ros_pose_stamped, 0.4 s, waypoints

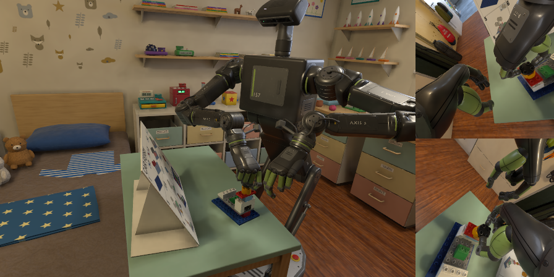R 375 142 120, 3 -5 -100, 23 97 -4, 15, tips 17 26 107, 17 67 107, 6 45 63, -10 43 56, -22 41 51. L 374 251 158, -1 0 -100, -99 15 1, 30, tips 15 -24 124, 23 -69 125, 7 -70 126, -10 -40 66, -22 -39 59. Base. Camera 977 558 553, -66 -67 -35, -72 69 4
right_pose: {position: {x: 0.3746, y: 0.1423, z: 0.1196}, orientation: {x: 0.114, y: 0.993, z: -0.022, w: 0.017}}
right_gripper: {position: 0.0153}
right_thumb: {thumb_x: 0.0167, thumb_y: 0.0255, thumb_z: 0.1070}
right_index: {index_x: 0.0173, index_y: 0.0669, index_z: 0.1075}
right_middle: {middle_x: 0.0060, middle_y: 0.0447, middle_z: 0.0628}
right_ring: {ring_x: -0.0101, ring_y: 0.0432, ring_z: 0.0557}
right_little: {little_x: -0.0218, little_y: 0.0414, little_z: 0.0509}
left_pose: {position: {x: 0.3742, y: 0.2514, z: 0.1578}, orientation: {x: 0.652, y: -0.758, z: -0.004, w: 0.001}}
left_gripper: {position: 0.0305}
left_thumb: {thumb_x: 0.0149, thumb_y: -0.0238, thumb_z: 0.1245}
left_index: {index_x: 0.0233, index_y: -0.0690, index_z: 0.1251}
left_middle: {middle_x: 0.0067, middle_y: -0.0697, middle_z: 0.1255}
left_ring: {ring_x: -0.0098, ring_y: -0.0403, ring_z: 0.0660}
left_little: {little_x: -0.0216, little_y: -0.0394, little_z: 0.0593}
base: {forward: 0.0000, left: 0.0000, turn_left: 0.000}

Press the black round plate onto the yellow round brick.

right_pose: {position: {x: 0.3756, y: 0.1427, z: 0.1161}, orientation: {x: 0.109, y: 0.993, z: -0.037, w: 0.011}}
right_gripper: {position: 0.0004}
right_thumb: {thumb_x: 0.0166, thumb_y: 0.0316, thumb_z: 0.1045}
right_index: {index_x: 0.0183, index_y: 0.0593, index_z: 0.1046}
right_middle: {middle_x: 0.0060, middle_y: 0.0448, middle_z: 0.0628}
right_ring: {ring_x: -0.0102, ring_y: 0.0435, ring_z: 0.0554}
right_little: {little_x: -0.0214, little_y: 0.0413, little_z: 0.0509}
left_pose: {position: {x: 0.3743, y: 0.2516, z: 0.1577}, orientation: {x: 0.652, y: -0.758, z: -0.004, w: 0.001}}
left_thumb: {thumb_x: 0.0145, thumb_y: -0.0237, thumb_z: 0.1246}
left_index: {index_x: 0.0233, index_y: -0.0690, index_z: 0.1250}
left_ring: {ring_x: -0.0098, ring_y: -0.0398, ring_z: 0.0657}
left_little: {little_x: -0.0215, little_y: -0.0388, little_z: 0.0585}
base: {forward: 0.0000, left: -0.0001, turn_left: 0.000}
